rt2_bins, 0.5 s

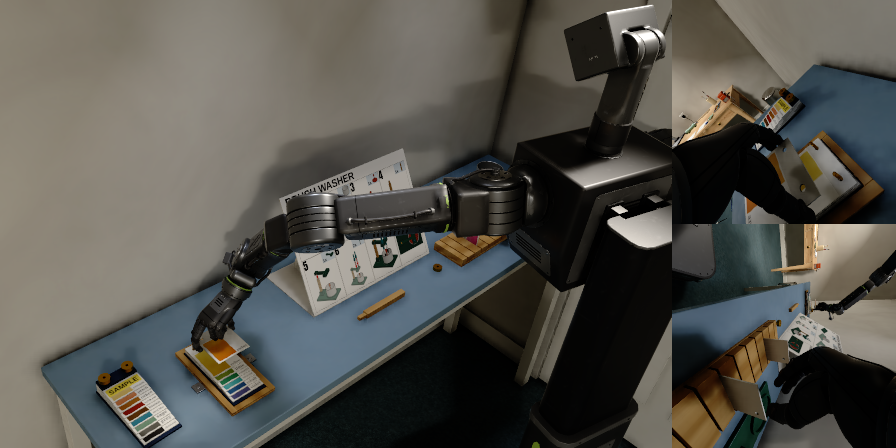R 509 -311 118, 68 19 -70, -26 96 0, 19, tips 13 23 105, 20 55 105, 6 56 106, -8 34 56, -17 33 50. L 383 610 79, 0 -3 -100, 25 -97 3, 75, tips 14 6 104, 20 -83 105, 5 -80 105, -9 -36 48, -18 -35 44. Base. Camera -639 964 1157, 69 -43 -58, -48 -88 8

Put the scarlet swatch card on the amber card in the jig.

0 128 128 128 128 128 128 194 128 128 128 128 128 128 128 128 128 128 128 128 128 128 128 128 129 119 129 129 128 67 127 127 127 128 128 128 128 128 128 128 128 128 128 128 128 128 128 128
